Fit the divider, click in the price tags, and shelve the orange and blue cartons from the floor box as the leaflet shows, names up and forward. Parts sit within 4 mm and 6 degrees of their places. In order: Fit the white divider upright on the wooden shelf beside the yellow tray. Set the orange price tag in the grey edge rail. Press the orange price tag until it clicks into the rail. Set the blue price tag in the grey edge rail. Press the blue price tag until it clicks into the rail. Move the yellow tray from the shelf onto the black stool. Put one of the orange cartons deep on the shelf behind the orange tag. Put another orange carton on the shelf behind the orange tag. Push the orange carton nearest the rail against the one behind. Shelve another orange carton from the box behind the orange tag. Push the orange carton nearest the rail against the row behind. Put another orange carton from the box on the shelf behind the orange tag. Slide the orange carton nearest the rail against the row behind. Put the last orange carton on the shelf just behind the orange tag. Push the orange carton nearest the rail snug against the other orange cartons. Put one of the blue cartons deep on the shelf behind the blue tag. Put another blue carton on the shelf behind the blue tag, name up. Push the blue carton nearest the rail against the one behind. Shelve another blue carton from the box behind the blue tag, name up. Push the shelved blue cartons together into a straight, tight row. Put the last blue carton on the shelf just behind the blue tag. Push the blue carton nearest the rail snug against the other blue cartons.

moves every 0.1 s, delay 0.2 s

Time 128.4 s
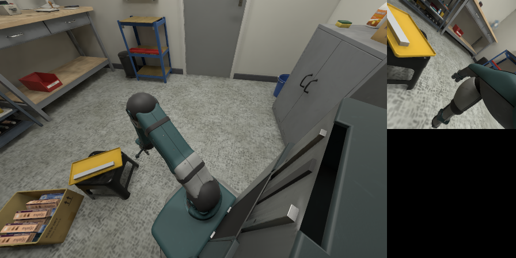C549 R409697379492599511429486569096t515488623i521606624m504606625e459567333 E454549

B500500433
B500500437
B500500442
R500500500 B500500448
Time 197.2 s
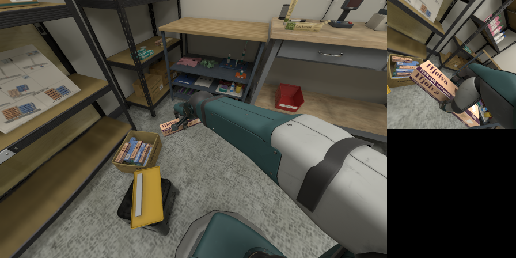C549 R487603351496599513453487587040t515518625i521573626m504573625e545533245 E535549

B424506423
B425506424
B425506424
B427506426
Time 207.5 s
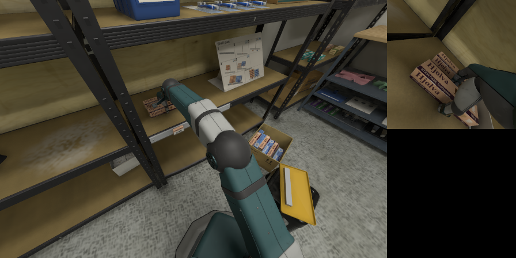C549 R458618398498599515447486584057t515511624i521582626m504583626e520565290 E535549

R502489498514501509500
R502490498514501510500
R503490498514502510500
R502492499512501508500
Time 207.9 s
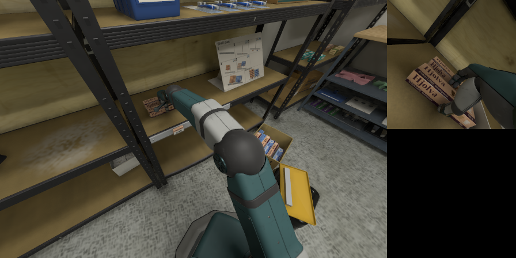C549 R458614398486594532452466581057t515511624i521582626m504583626e524556284 E535549

R498496503507500505500
R495498508502500502500
R493500511
R493500511t500502500
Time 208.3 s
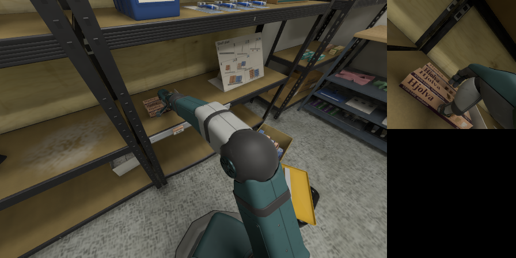C549 R458612399479588542456453576058t515510624i521582626m504583626e524554282 E535549

R493500511
R494500510
R496500506t500503500
hold
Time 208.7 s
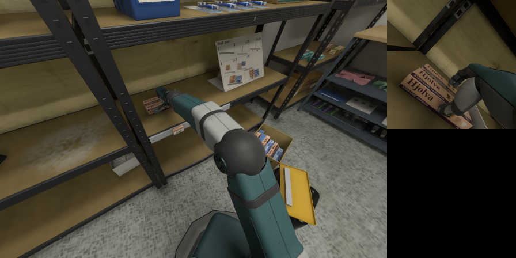C549 R455612404479588542456453577057t515510624i521582626m504583626e522559286 E535549

hold
hold
hold
R507493490
R515487479t501500500i500501500
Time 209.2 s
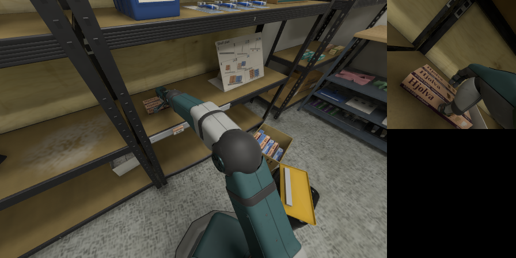C549 R454612405479588542456453577056t515512624i521582626m504583626e522559286 E535549

R524484470500501500500t500498500
R531488467500502500500
R537492466500503500500
R541497468499503499500
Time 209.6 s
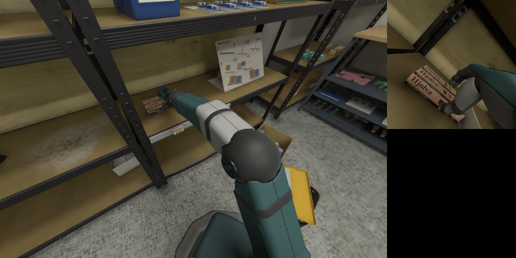C549 R462607395480588543457453577056t515512624i521583626m504583626e529548275 E535549

R543499469499504499500
R545500470499505500500
R545500470499505500500
R545500470499505499500
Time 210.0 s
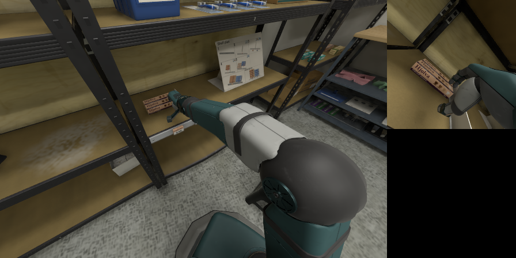C549 R479605381482588544461452579057t515511624i521583626m504583626e538538261 E535549

R545500470499505499500
R545500471499506499500
R545500471499507500500
R543500473499507500500
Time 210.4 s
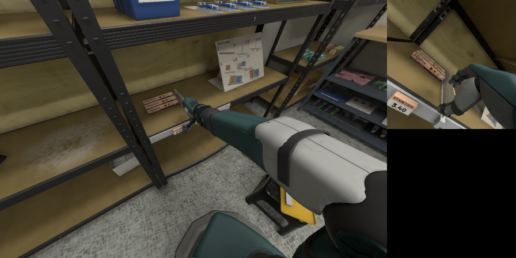C549 R498605368485588545467453582057t515511624i521583626m504583626e547533246 E535549

R535500485499506499500
R523501502500504499500
R507501526
R494500543499501500500
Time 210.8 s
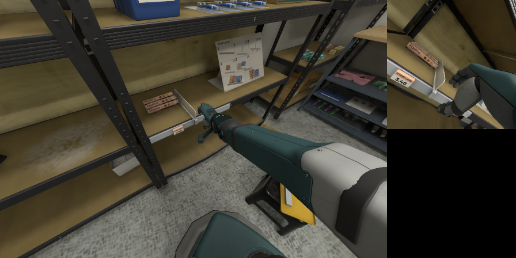C549 R514605360490588546475453584057t515511624i521583626m504583626e550531238 E535549

R487501551
R486500552
R486500552
R485500551
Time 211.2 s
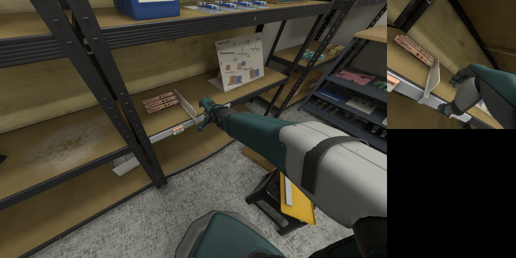C549 R511606377490589545476454585057t515511624i521583626m504583626e546535255 E535549

R485499551
R486499550
R488500543
R490500533
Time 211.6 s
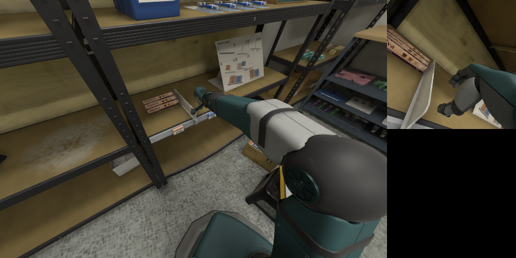C549 R504605402490589545475454585057t515511624i521583626m504583626e541543274 E535549

R494499518
R498500506501500500500
hold
hold
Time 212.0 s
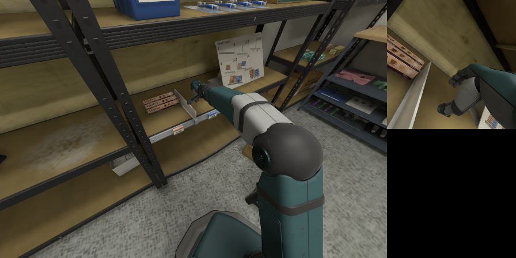C549 R501606411490589545475454585057t515511624i521583626m504583626e539549281 E535549

hold
B500500498
B500500492
B500500485
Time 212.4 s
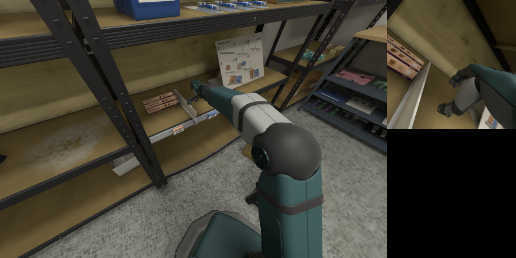C549 R501606411490588546475453585057t515511624i521583626m504583626e539549281 E535549

B500500479
R501500501 B500500473
B500500468
R501500500 B500500462
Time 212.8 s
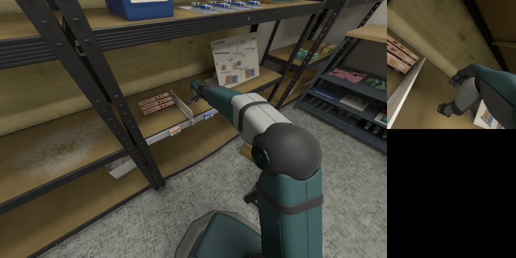C549 R502606411490588546475453585057t515511624i521583626m504583626e540549281 E535549

B500500457
R501499500 B500500451
B500500447
B500500442
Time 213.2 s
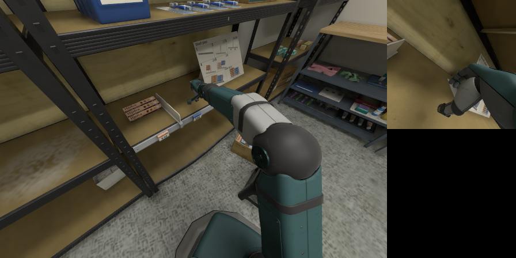C549 R502606411490588546475453585057t515511624i521583626m504583626e540549281 E535549

B500500438
R501500500 B500500433
B500500429
B500500426
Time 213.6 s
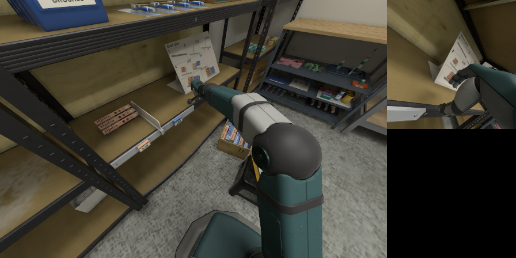C549 R502605411490588546475453585057t515511624i521583626m504583626e541549281 E535549

B500500424
B500500421
R501500500 B500500419
B500500416
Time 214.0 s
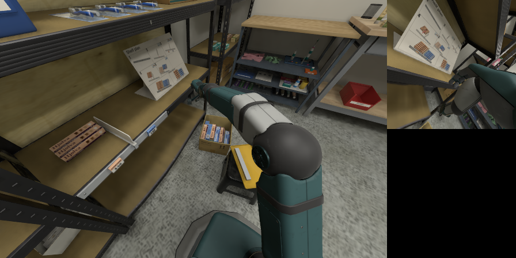C549 R502606411490588546476453585057t515511624i521583626m504583626e539549281 E535549

B500500415
B500500414
B500500413
B500500413
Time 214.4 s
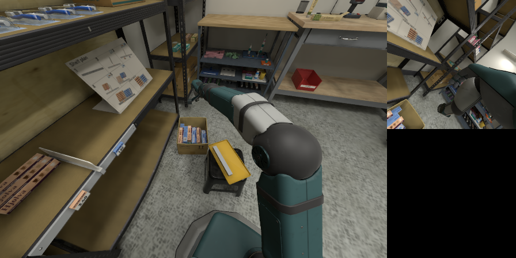C549 R502606411490588546476453585057t515511624i521583626m504583626e541549281 E535549

B500500413
B500500414
B500500415
B500500416
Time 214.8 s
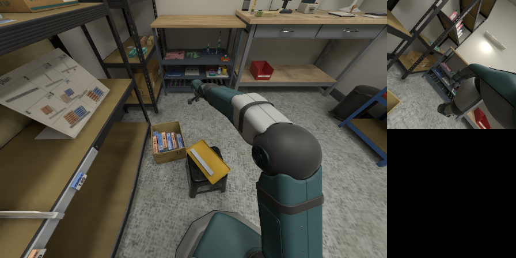C549 R502606411490588546476453585057t515511624i521583626m504583626e539549281 E535549

B500500418
B500500421
B500500424
B500500426
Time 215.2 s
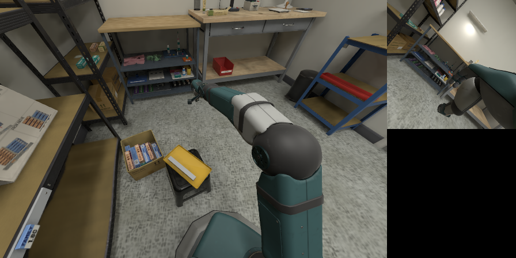C549 R502606411490588546476453585057t515511624i521583626m504583626e541549281 E535549

B500500430
B500500434
B500500438
R500500500 B500500442
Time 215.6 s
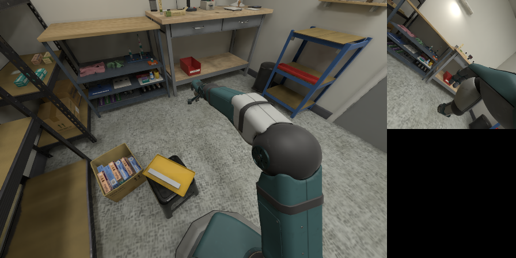C549 R502606411490588546476453585057t515511624i521583626m504583626e539549281 E535549

B500500447
B500500452
R500499500 B500500458
B500500463
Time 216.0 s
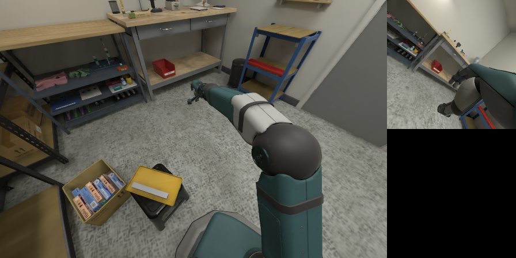C549 R502606411490588546476453585057t515511624i521583626m504583626e540549281 E535549

B500500469
R500500499 B500500474
B500500480
R500500500 B500500486
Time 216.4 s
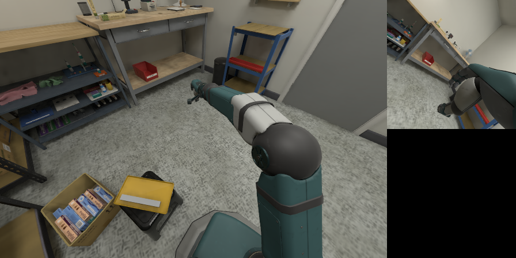C549 R502605411490588546475453585057t515511624i521583626m504583626e540549281 E535549

R499500500 B500500492
hold
hold
hold
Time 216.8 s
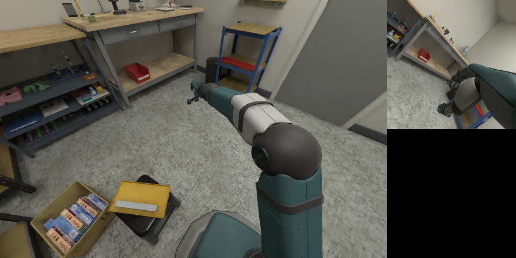C549 R501606411490588546475453585057t515511624i521583626m504583626e539549281 E535549

hold
B503500503
B507500507
B511500512
B515500516
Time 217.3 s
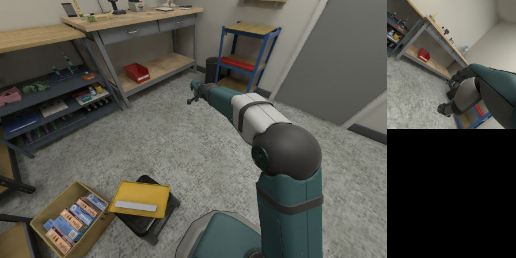C549 R502605411490588546475453585057t515511624i521583626m504583626e539549282 E535549

B519500520
R499500500 B523501525
B526501529
B530501532
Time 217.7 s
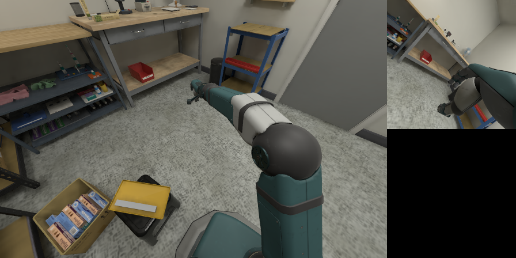C549 R502606411490588546475453585057t515511624i521583626m504583626e539549282 E535549

B534501535
B538501540
B541502543
R499500500500500500500 B545502548
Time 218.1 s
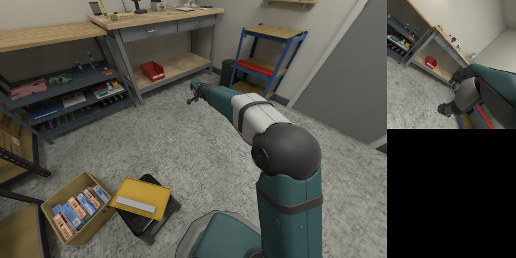C549 R501606411490588546475453585057t515511624i521583626m504583626e539549283 E535549

B548502550
B551502553
B553503557
B556503561
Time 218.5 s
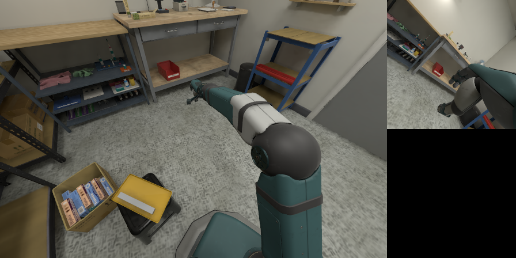C549 R501606411490588546475453585057t515511624i521583626m504583626e539549283 E535549

B559504562
R500500500 B562504565
B564504567
B566504569
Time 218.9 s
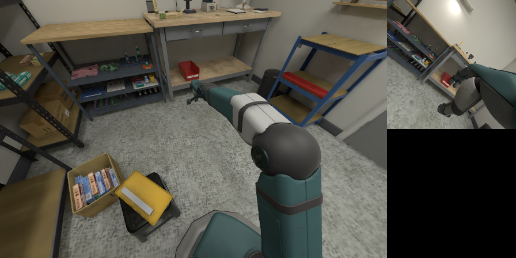C549 R501606411490588546475453585057t515511624i521583626m504583626e539549284 E535549

B568505572
B570505574
B572505574
B573506576
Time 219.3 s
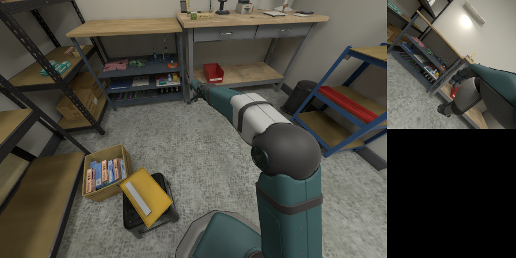C549 R501605411490588546475453585057t515511624i521583626m504583626e539549284 E535549

B574506579
R499500499 B574506577
B576506577
R499500500 B576506579
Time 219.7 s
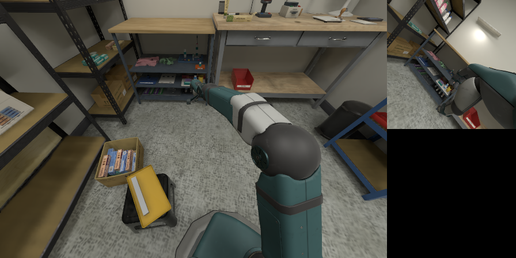C549 R501605411490588546475453585057t515511624i521583626m504583626e539549284 E535549

B576506580
B577507581
B577507581
B576506578
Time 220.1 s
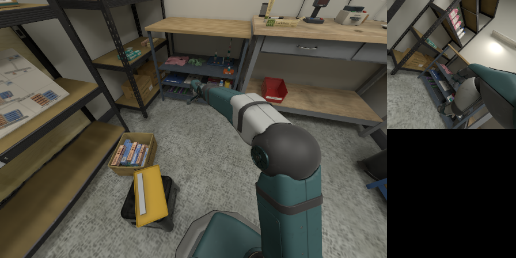C549 R501605411490588546475453585057t515511624i521583626m504583626e539549285 E535549

B575506577
B575506578
B574506577
B573506574
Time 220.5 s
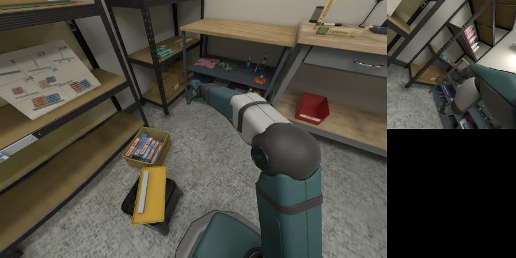C549 R501605411490588546475453585057t515511624i521583626m504583626e539549284 E535549

B571506573
B569505570
B568505567
B566505566
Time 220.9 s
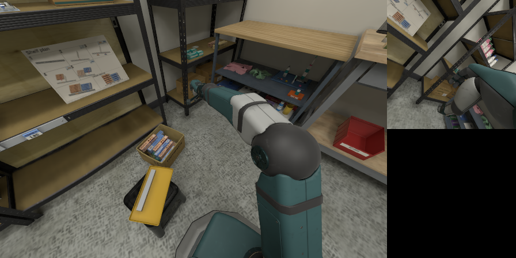C549 R501606411490588546475453585057t515511624i521583626m504583626e539549281 E535549

R500500500 B564505565
B562504561
B560504558
B557503555
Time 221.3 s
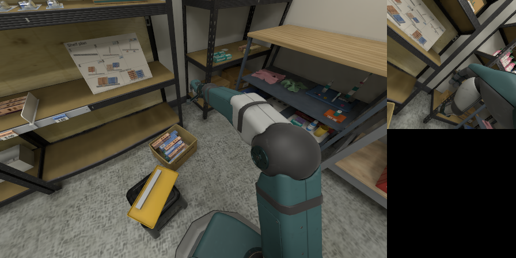C549 R501605411490588546475453585057t515511624i521583626m504583626e539549281 E535549

B554503552
B551502549
B548502547
B544502544
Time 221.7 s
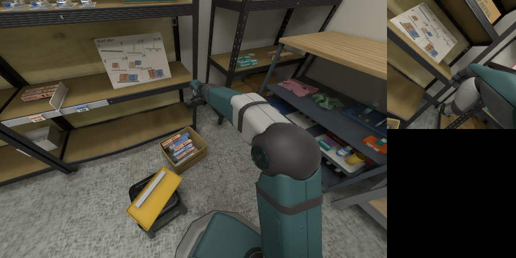C549 R501606411490588546475453585057t515511624i521583626m504583626e539549281 E535549

R500500500 B541502541
B538501536
R501500500 B535501532
B531501529
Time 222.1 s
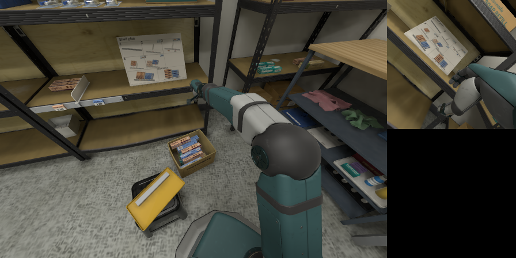C549 R501606411490588546475453585057t515511624i521583626m504583626e539549283 E535549

B527500526
B524500521
B520500519
B516500516
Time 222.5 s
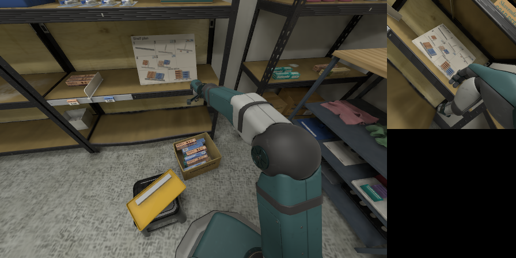C549 R501606411490588546475453585057t515511624i521583626m504583626e539549281 E535549

R501499500 B512500512
B508500509
B504500506
hold
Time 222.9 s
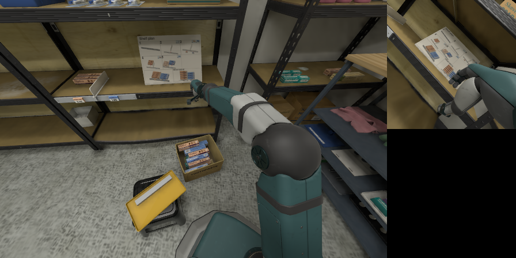C549 R501606411490588546475453585057t515511624i521583626m504583626e539549281 E535549

hold
hold
hold
hold
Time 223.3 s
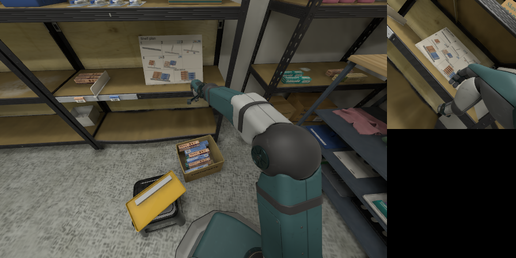C549 R501606411490588546475453585057t515511624i521583626m504583626e539549281 E535549

hold
hold
R500502499
R502514496499500500500
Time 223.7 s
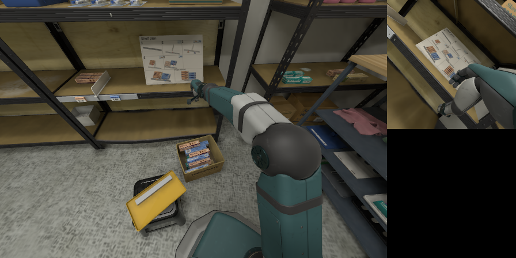C549 R501606411490588546475453585057t515511624i521583626m504583626e539549281 E535549

R503529492498500499500
R504542489497500498500
R505548488496500498500
R505550487496500498500
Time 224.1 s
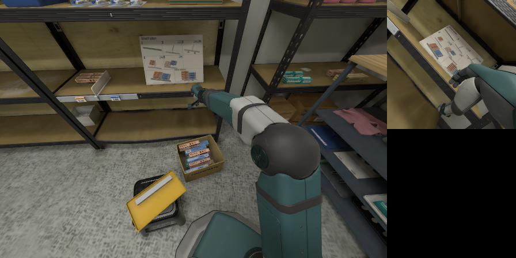C549 R503619407491590543474457586057t515511624i521583626m504583626e539549282 E535549

R505551486496500498500
R505551486496500498500
R505551487496500499500
R505551487496500499500
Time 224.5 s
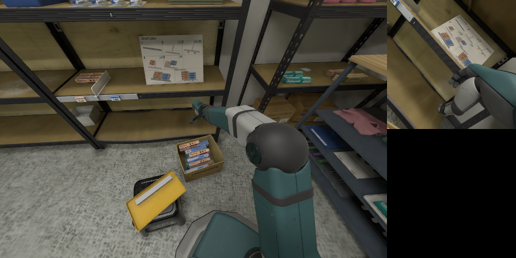C549 R505639402493592538473462588057t515511624i521583626m504583626e538553286 E535549

R505551487496500498500
R505551486496499498500
R505551487497500498500
R505550487497500498500
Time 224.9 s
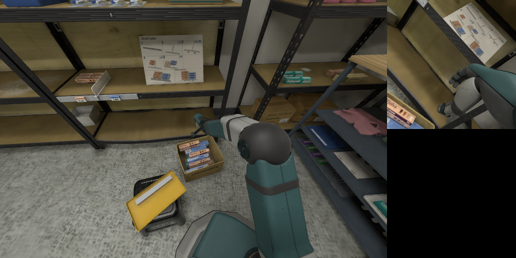C549 R507664395496595532472468591057t515511624i521583626m504583626e537559292 E535549

R505551487496500498500
R505550486496500498500
R505551486496500499500
R505551487496500499500
